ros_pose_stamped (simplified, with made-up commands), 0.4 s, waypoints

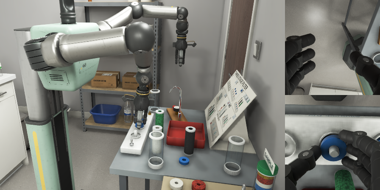R 363 26 910, -9 1 -100, -10 99 2, 35, tips 0 -25 145, 23 18 146, 0 27 147, -23 21 146. L 523 549 1103, 1 -1 -100, 11 -99 1, 52, tips 0 36 145, 23 -33 147, 0 -34 146, -23 -34 146. Base. Camera 572 -973 1429, -18 92 -34, 98 19 0
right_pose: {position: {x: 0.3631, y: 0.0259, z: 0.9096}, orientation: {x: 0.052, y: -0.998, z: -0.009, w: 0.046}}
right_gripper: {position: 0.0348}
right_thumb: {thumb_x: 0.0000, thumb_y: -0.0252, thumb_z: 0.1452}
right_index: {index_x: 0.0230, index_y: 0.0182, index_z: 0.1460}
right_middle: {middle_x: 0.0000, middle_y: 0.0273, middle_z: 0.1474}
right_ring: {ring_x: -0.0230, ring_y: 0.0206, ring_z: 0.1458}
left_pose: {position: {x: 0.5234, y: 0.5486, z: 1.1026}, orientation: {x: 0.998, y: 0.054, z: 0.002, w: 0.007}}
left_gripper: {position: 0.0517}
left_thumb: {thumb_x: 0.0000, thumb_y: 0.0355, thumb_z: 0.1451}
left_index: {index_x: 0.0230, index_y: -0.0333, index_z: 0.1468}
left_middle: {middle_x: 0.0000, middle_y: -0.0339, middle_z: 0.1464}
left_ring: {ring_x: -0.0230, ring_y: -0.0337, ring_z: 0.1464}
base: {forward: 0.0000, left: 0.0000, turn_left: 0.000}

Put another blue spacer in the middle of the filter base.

right_pose: {position: {x: 0.3632, y: 0.0260, z: 0.9076}, orientation: {x: 0.052, y: -0.998, z: -0.010, w: 0.045}}
right_gripper: {position: 0.0199}
right_thumb: {thumb_x: 0.0000, thumb_y: -0.0184, thumb_z: 0.1439}
right_index: {index_x: 0.0230, index_y: 0.0180, index_z: 0.1461}
right_middle: {middle_x: 0.0000, middle_y: 0.0175, middle_z: 0.1455}
right_ring: {ring_x: -0.0230, ring_y: 0.0198, ring_z: 0.1460}
left_pose: {position: {x: 0.5233, y: 0.5485, z: 1.1028}, orientation: {x: 0.998, y: 0.054, z: 0.002, w: 0.007}}
left_gripper: {position: 0.0519}
left_thumb: {thumb_x: 0.0000, thumb_y: 0.0361, thumb_z: 0.1451}
left_index: {index_x: 0.0230, index_y: -0.0337, index_z: 0.1469}
left_middle: {middle_x: 0.0000, middle_y: -0.0342, middle_z: 0.1461}
left_ring: {ring_x: -0.0230, ring_y: -0.0334, ring_z: 0.1465}
base: {forward: 0.0000, left: -0.0001, turn_left: 0.000}
